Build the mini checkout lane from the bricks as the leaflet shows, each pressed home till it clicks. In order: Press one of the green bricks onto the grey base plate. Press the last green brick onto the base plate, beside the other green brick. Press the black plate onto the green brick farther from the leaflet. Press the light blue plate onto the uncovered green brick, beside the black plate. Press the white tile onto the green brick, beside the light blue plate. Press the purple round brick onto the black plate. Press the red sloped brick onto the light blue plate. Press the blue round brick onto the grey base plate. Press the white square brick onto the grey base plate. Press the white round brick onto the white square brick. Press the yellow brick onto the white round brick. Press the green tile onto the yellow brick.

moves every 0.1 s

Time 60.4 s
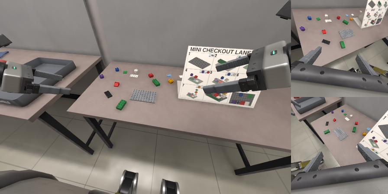C546 R552542309446566551563491577110e621557248 L429557320558565550569494428110e387570241

hold
B505500504
B517500514
B533501526
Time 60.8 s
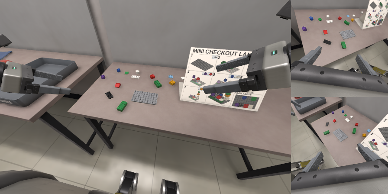C546 R552542309446566552563491577110e621557245 L429557320558565550569495428110e386570241

B546502537
R499501502 L499501501 B552502542
B552502543
B547501538
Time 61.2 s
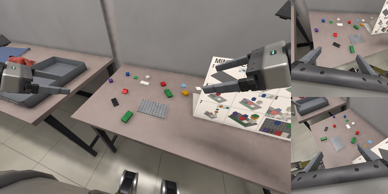C546 R552543309446566551563492577110e621557243 L428557320558565550569494428110e386570239

B536501529
B520501516
R500499498 L501499499 B503500509
B489500516
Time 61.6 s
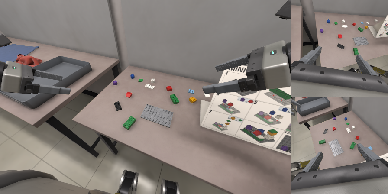C546 R552543309445566551563492577110e621557248 L429557320558565550569494428110e387570242

L500499498 B479499533
B473499549
L499500499 B470499556
R499500500 B471499554
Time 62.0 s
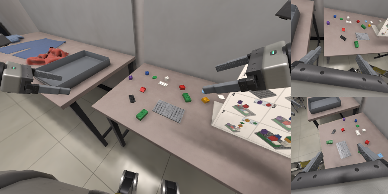C546 R552543309446566551563492577110e622557247 L429557320558565550569494428110e388570245

B476499545
R501500500 B485499529
hold
hold
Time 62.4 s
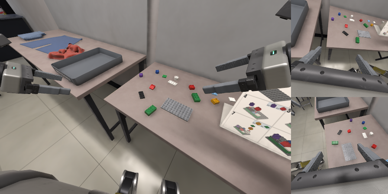C546 R552542309446566552563491577110e621557248 L428557320558565550569494428110e387570240

R501501501 L501501502
hold
hold
hold
R503503504500502500460
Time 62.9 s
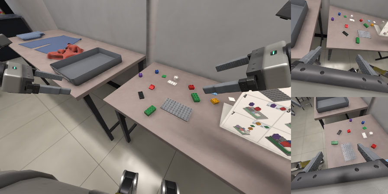C546 R552543309446566552563491577110e621557248 L429557320558565550569494428110e387570241

R506508510499505500460
R510515518498510500460
R515522526497514500478
R518528531497516500500
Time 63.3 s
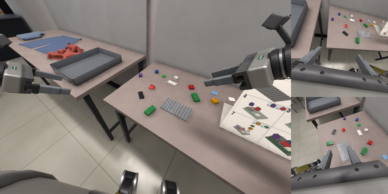C546 R557549317453568557573494568048e621559247 L429557320558565550569494428110e387570241

R520532533497518500500
R521535534497519500500
R522537534497519501500
R521539533497518501500
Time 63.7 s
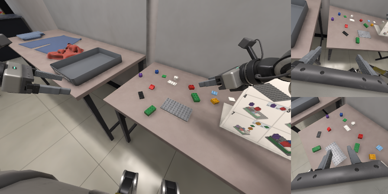C546 R566564332469571564589497546048e618564247 L429557320558565550569494428110e387570241

R521540533497518500500
R520540532496518500500
R520540531497518500500
R519541530497517500500
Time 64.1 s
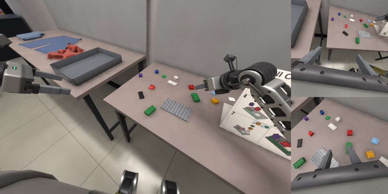C546 R575582346487574566598500520048e612570250 L429557320558565550569494428110e387570241

R517541527497515500500
R514538521498512500500
R510533515499509500500
R505523508500505500500
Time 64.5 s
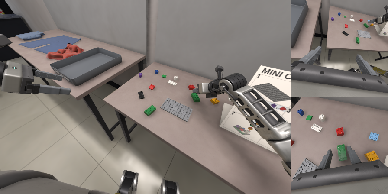C546 R581599355499576564600500502048e606575254 L429557320558565550569494428110e387570241

R502513502
R501505500
R500501500
hold
hold
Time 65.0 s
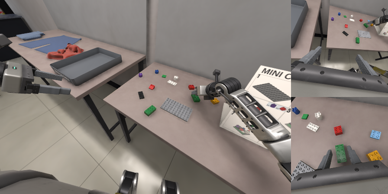C546 R582602356500576565600500500048e605576254 L429557320558565550569494428110e387570241

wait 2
R500503500
R500508500
R499514500
R499516500
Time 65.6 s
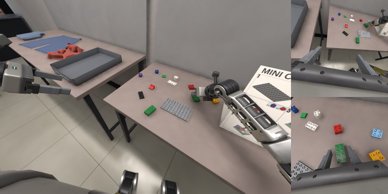C546 R581606356500576565600500500048e604577253 L429557320558565550569494428110e387570241

R500513500
R500508500
R500504500
hold
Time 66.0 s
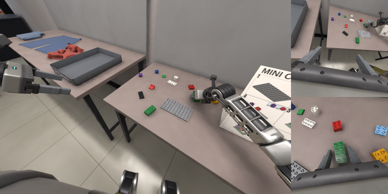C546 R581610356500576565600500500048e604578252 L429557320558565550569494428110e387570241

hold
R500500500499500500460
R500500500499500500460
R500500500500500500460
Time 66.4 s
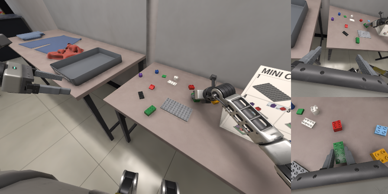C546 R581610356500577564600500501031e604578253 L429557320558565550569494428110e387570241

R500500500500500500490
R500499500500500500490
R499496500500500500490
R498491499
R494486497500497500500
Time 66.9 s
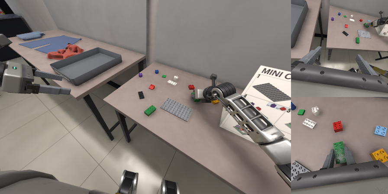C546 R581608356500577564600500500031e604578253 L429557320558565550569494428110e387570241

R489483495500493500500
R481484492500488500500
R474486488500485500500
R471489486500483500500
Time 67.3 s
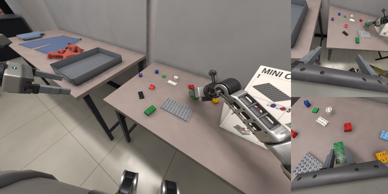C546 R573601352489577563599500517031e606576253 L429557320558565550569494428110e387570241

R469493485500482500500
R468495485500481500500
R468497485500481500500
R468498485500481500500
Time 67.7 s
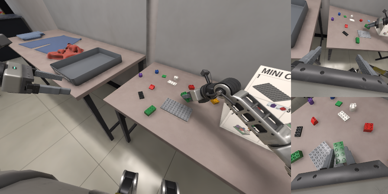C546 R557599345470577557588499547031e607575252 L429557320558565550569494428110e387570241

R468499484500481501500e496503502
R468500484500481501500
R469502484500482500500
R471505485500483500500
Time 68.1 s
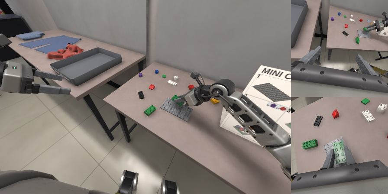C546 R543599338455576546571500570031e605576254 L429557320558565550569494428110e387570241

R474508486500484500500
R480512489499487500500
R486513493500491500500
R493511496500496500500
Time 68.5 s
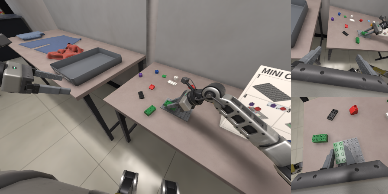C546 R536603334448577538559500581031e603577254 L429557320558565550569494428110e387570241

R498508498500499500500
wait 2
R500500500
hold
R500501500
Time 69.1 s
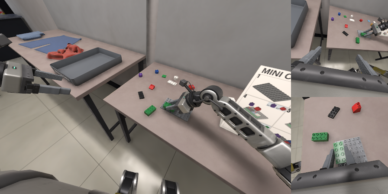C546 R535605333448577537558500581031e603578254 L429557320558565550569494428110e387570241

R500503500
R501505500
R501505500
R500504500
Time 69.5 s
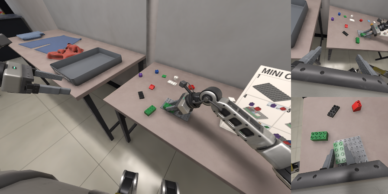C546 R535607333448577537558500581031e603578253 L429557320558565550569494428110e387570241

R500507499499500499500
R500512498498500499500
R500519497497500498500
R501523495496500497500
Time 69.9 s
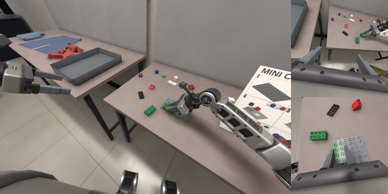C546 R535608333448576538558500581031e603579253 L429557321558565550569494428110e387570241

R501522495
hold
hold
R500511497497500498500
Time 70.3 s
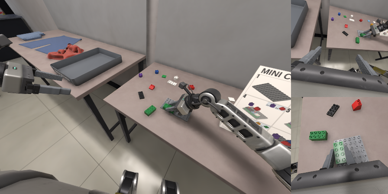C546 R535609334448576538558499581031e603579253 L429557321558565550569494428110e387570241

R500503499498499500518
R500501500499499500500
R500500500
R499499500
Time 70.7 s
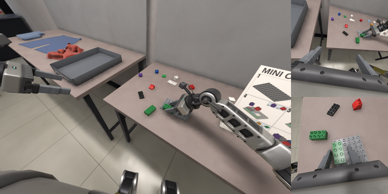C546 R535608333447576537558500582049e603579253 L429557320558565550569494428110e386570241

R500498500 L501500500500500500460
R500492500 L508502501500500500460
R501483500500501500500 L517503502500500501460
R506472502500502500500 L530506504499500502477
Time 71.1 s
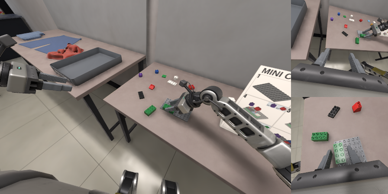C546 R535605333448576538558500581049e603578254 L432558321557565550569495428062e386570241

R513464504500503500500 L542510506499500503500
R525463508500506500500 L548514510499500503500
R534467510500509500500 L547516512499500502500
R530477509500508500500 L535513509499500501500
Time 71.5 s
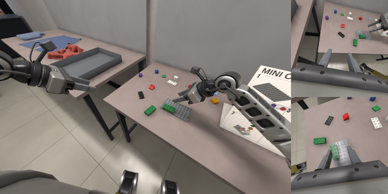C546 R545589336451577542565500576049e608571255 L452564325554569548569496428048e382560249

R521486507500506500500 L523509506500500501500
R517490506500505500500 L519508506500500501500e493473515
R518490506500504500500 L519508506e492464515
R518490505500504500500 L518507505e496469516
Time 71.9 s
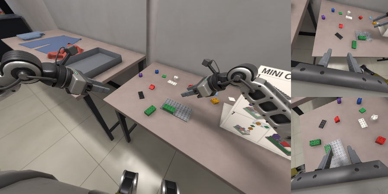C546 R554584339455577546571500570049e611568255 L462568327553570548569497428048e378547257

R519490505500505500500 L517508504499500501500e503493519
R521490507500506500500 L519510503e512520522
R522491507500506500500 L523511502499500501500e517533523
R522491507500506500500 L523511502
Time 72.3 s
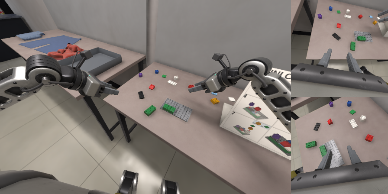C546 R563579342459577550577500564049e614565254 L470572329552571547569497428048e383552266

R522491506500506500500 L527513501500500502500
R521493506500505500500 L537520499499500503500
R517495505500504500500 L545524498499500502500
R509498503 L546527499499500502500
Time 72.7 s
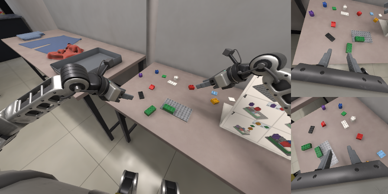C546 R572576344463576552581500558049e616563253 L486580329550573546569498428048e397568277

L545528501499500503500
L544529503499500503500
R499500500 L539531504
L531531503499500501500
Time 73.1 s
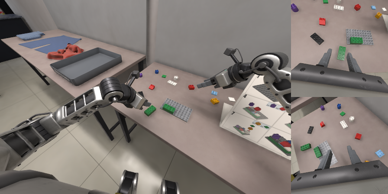C546 R573576344463577553582500558049e616562253 L505593330547576545569500428048e416580284

L521527502
L510520501
L502512500500500500500
hold
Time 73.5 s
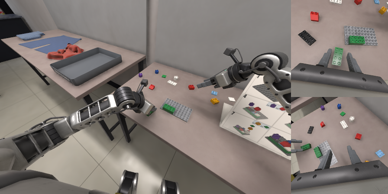C546 R573576344463577553582500558049e616562253 L511602330547576545569500428048e421584283

hold
hold
L499504500
L499509501
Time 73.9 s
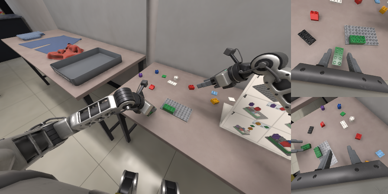C546 R573576344463576553582500558049e616562253 L511604331547576545569500428048e421584282

L500513501
L500515500
L500513499
L500509500
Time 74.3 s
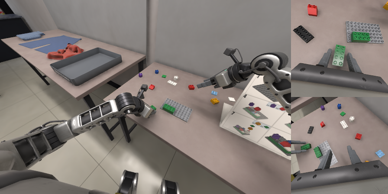C546 R573576344463577553582500558049e616562253 L511609330546577544569500428048e420585281

hold
hold
L500500500500500500460
L500500500500500500460
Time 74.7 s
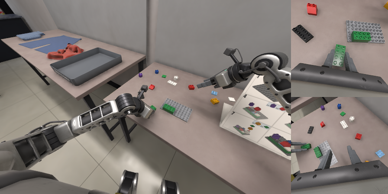C546 R573576344463576553582500558049e616562253 L511610331547576545569500428030e420585280

L500500500500500500469
hold
L500498500
L500492500
L502485500500501500500
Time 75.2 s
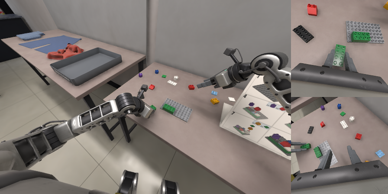C546 R573576344463577553582500558049e616562253 L511608331547576545569500428030e420585281

L507483499500507500500
L513483498500512500500
L517486497500516500500
L520491496500518500500
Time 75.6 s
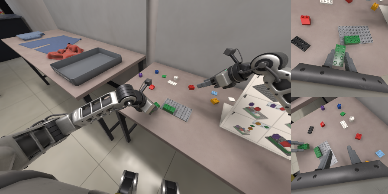C546 R573576344463577553582500558049e616562253 L516601330553577536557500418030e422582286

L521493496500519500500
L520494496500519500500
L519494496500518500500
L519495496500518500500
